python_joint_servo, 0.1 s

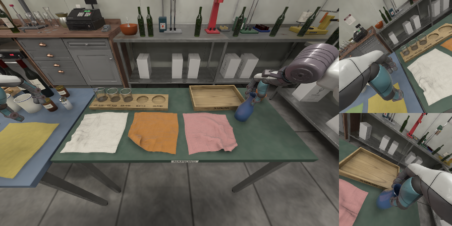R joints 113 77 -81 118 59 -68 55, 699 -405 957, 0 1 -100, 99 -16 0, 27, tips 22 31 153, 34 79 154, 8 79 154. L joints 114 101 -76 123 80 -61 26, 564 530 1020, 0 0 -100, -100 0 0, 72, tips 22 -12 153, 34 -104 155, 9 -104 155. Torso joints 382. Base. Head 0 46. Camera 233 0 1333, 70 0 -72, 0 -100 0
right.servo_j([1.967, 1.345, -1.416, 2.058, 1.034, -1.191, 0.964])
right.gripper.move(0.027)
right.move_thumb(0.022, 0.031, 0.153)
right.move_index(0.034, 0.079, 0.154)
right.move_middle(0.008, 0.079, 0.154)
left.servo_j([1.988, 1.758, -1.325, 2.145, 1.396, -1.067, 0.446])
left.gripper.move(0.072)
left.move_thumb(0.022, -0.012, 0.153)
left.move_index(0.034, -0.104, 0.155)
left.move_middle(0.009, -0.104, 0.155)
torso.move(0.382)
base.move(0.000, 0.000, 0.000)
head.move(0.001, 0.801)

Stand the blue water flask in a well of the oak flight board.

right.servo_j([1.983, 1.343, -1.398, 2.061, 1.056, -1.217, 0.953])
right.gripper.move(0.013)
right.move_thumb(0.023, 0.046, 0.150)
right.move_index(0.033, 0.072, 0.152)
right.move_middle(0.008, 0.073, 0.152)
left.servo_j([1.988, 1.759, -1.325, 2.145, 1.397, -1.066, 0.445])
left.move_thumb(0.022, -0.011, 0.153)
left.move_index(0.033, -0.104, 0.155)
